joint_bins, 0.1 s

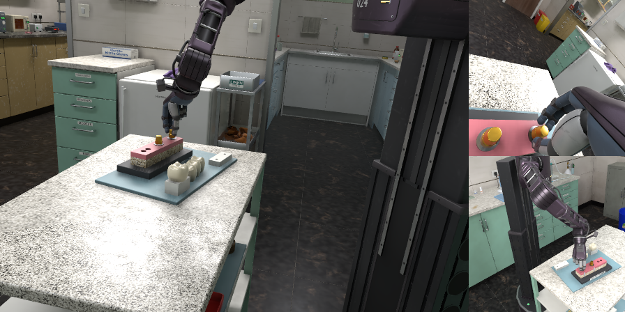R joints 77 57 -128 102 42 -75 149, 398 -362 81, -1 2 -100, 20 -98 -2, 16, tips 13 24 104, 20 53 105, 5 52 105, -9 36 47, -18 35 43. Torso joints 862. Base. Camera 576 609 360, -32 -89 -32, -95 32 8

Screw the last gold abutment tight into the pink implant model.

117 142 140 133 100 145 95 49 128 128 128 128 128 128 128 128 128 128 128 129 128 127 129 128 128 128 128
